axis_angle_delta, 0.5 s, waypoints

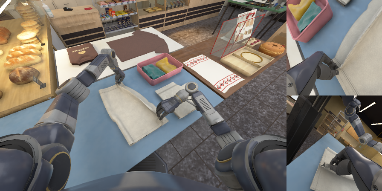R 334 -107 68, -24 41 -88, -45 75 48, 0, tips 15 41 125, 22 53 126, 2 47 126, -13 47 122, -28 49 109. L 634 205 48, -25 41 -88, -45 75 48, 0, tips 16 -39 125, 21 -54 127, 6 -53 126, -13 -47 122, -28 -49 109. Base. Head 0 54. Camera 107 -1 612, 58 0 -81, 0 -100 0

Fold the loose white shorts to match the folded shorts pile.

right position: 0.5 -0.7 -2.9; rotation: 0.74 0.67 -0.05 1.4; thumb: 0.4 3.8 -2.0; index: -0.4 -2.2 -1.0; middle: 0.3 -1.0 -0.6; ring: 0.0 0.0 0.0; little: 0.0 0.0 0.0
left position: 0.2 -0.2 -1.0; rotation: 0.99 0.14 0.00 1.4; thumb: 0.5 -3.9 -2.1; index: -0.2 2.5 -1.1; middle: -0.1 1.2 -0.6; ring: 0.0 -0.1 0.0; little: 0.0 0.0 0.0
base: 0.0 0.0 0.0
